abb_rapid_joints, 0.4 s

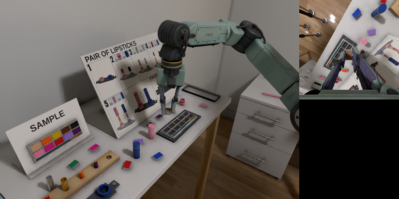R joints 30 114 -76 104 -63 97 -46, 625 212 112, 0 0 -100, 82 57 0, 19. Torso joints 574. Base. Camera 273 775 529, 52 -68 -51, -78 -62 2
MoveAbsJ [29.6,114.2,-75.8,103.6,-62.9,97.0,-46.1], vmax, fine, tool0;
g_MoveTo 18.6;
Set_torso [574.2];
Set_base [0.0,0.0,0.0];

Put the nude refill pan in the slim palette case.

MoveAbsJ [30.4,111.5,-77.0,105.7,-65.6,95.8,-28.9], vmax, fine, tool0;
g_MoveTo 15.2;
Set_base [0.0,-0.1,0.0];
